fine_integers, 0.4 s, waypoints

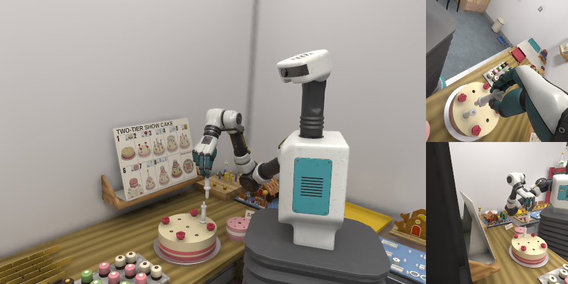R 358 -172 289, 2 7 -100, 11 99 8, 7, tips 16 35 124, 24 59 125, 7 54 126, -10 43 56, -22 41 51. Base. Camera 54 898 691, 25 -94 -25, -96 -26 4
35759,-17246,28919,1693,31225,1172,681,1564,3465,12424,2398,5858,12528,677,5435,12576,-1001,4294,5562,-2175,4139,5081,0,0,0

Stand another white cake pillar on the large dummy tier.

35574,-16999,29033,1701,31224,1152,0,1706,5003,11917,2149,4807,12118,647,4909,12344,-1015,4323,5544,-2134,4138,5078,-1328,2434,1193
